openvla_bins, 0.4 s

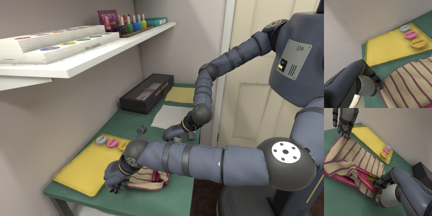R 41 181 734, 1 86 51, -95 -15 28, 9, tips 16 34 124, 21 59 126, 4 56 126, -12 53 122, -28 53 109. L -131 254 606, 16 74 65, 98 -4 -19, 0, tips 17 -40 125, 17 -51 125, 4 -48 126, -13 -47 122, -28 -49 109. Base. Camera 1021, -6 -86 -50

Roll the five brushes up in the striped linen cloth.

133 123 118 128 124 126 0 128 128 128 128 128 128 128 128 128 128 128 128 128 128 128 128 128 128 128 128 128 0 128 128 128 128 128 128 128 128 128 128 128 128 128 128 128 128 128 128
